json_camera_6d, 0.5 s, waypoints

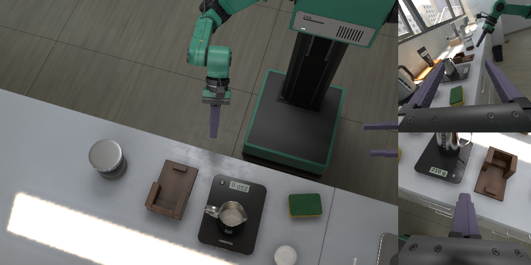R 43 3 1316, -6 93 35, -100 -7 1, 0. L 459 19 1168, -99 2 11, 6 -76 65, 80. Camera 1332, -4 -40 -91
{"right": {"position": [0.043, 0.003, 1.316], "rotation": [-0.030, 0.351, -0.936, -0.998, -0.069, 0.006], "gripper": 0.000}, "left": {"position": [0.459, 0.019, 1.168], "rotation": [-0.096, -0.648, -0.756, 0.055, -0.761, 0.646], "gripper": 0.080}}

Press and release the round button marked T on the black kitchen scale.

{"right": {"position": [0.078, 0.082, 1.315], "rotation": [-0.102, 0.579, -0.809, -0.988, -0.154, 0.015], "gripper": 0.000}, "left": {"position": [0.460, 0.019, 1.168], "rotation": [-0.095, -0.649, -0.755, 0.056, -0.761, 0.647], "gripper": 0.080}}
